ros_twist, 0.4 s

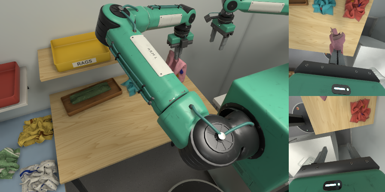R 587 -213 378, 1 0 -100, 100 1 1, 68. L 594 9 353, 0 1 -100, -2 -100 -1, 2. Base. Camera -59 458 921, 62 -26 -74, -38 -92 1

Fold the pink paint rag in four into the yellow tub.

right_twist: {linear: {x: 0.000, y: 0.001, z: 0.046}, angular: {x: 0.00, y: 0.00, z: 0.00}}
right_gripper: {position: 0.068}
left_twist: {linear: {x: 0.001, y: -0.002, z: 0.046}, angular: {x: 0.00, y: 0.00, z: 0.00}}
left_gripper: {position: 0.000}
cmd_vel: {linear: {x: 0.000, y: 0.000}, angular: {z: 0.000}}
